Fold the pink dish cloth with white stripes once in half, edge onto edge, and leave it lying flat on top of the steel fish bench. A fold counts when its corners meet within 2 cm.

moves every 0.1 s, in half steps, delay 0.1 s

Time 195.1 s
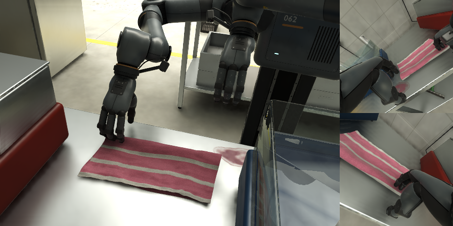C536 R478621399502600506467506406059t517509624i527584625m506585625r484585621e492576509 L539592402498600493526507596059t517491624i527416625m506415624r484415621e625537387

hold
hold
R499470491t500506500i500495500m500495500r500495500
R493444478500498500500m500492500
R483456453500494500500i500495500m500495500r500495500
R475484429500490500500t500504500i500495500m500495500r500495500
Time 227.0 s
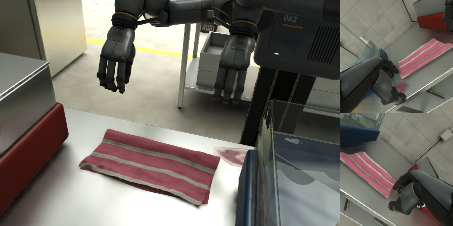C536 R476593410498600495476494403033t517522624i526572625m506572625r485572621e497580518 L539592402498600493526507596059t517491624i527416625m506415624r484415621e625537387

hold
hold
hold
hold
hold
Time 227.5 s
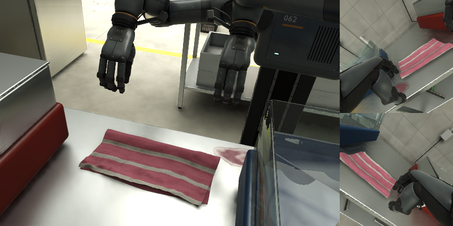C536 R476593410498600495476494403033t517522624i526572625m506572625r485572621e497580518 L539592402498600493526507596059t517491624i527416625m506415624r484415621e625537387

hold
hold
hold
hold
hold
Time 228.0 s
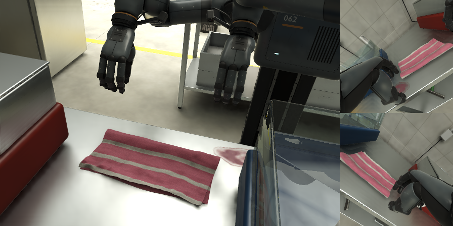C536 R476593410498600495476495403033t517522624i526572625m506572625r485572621e497580518 L539592402498600493526507596059t517491624i527416625m506415624r484415621e625537387

done
